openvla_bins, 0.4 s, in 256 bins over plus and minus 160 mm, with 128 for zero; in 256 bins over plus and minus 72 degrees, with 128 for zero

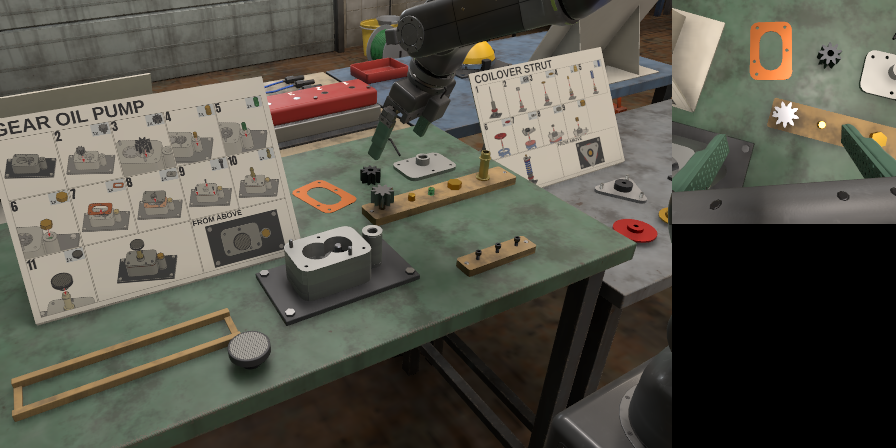R 106 -143 949, -27 62 73, 69 -40 60, 110. Camera 1401, -3 -84 -54

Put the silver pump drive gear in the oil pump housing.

129 148 141 128 128 128 255
